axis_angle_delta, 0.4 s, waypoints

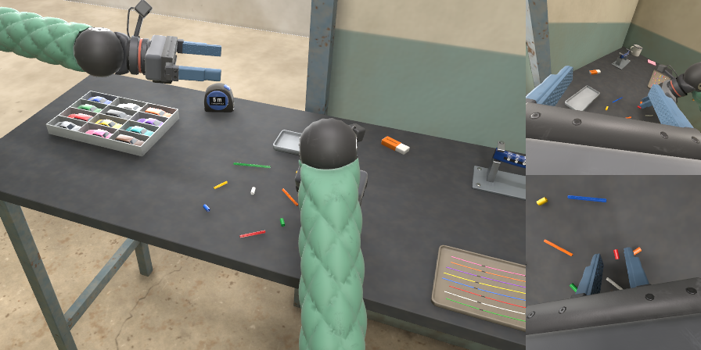R 814 79 43, 30 30 -90, 70 -71 0, 32. L 687 331 241, 93 -35 -12, -34 -94 7, 110. Camera 415 -502 662, 32 72 -62, 91 -41 0

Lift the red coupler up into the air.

right position: 0.5 0.1 -3.1; rotation: -0.19 -0.58 0.79 0.7; gripper: 2.0
left position: 0.0 0.0 0.0
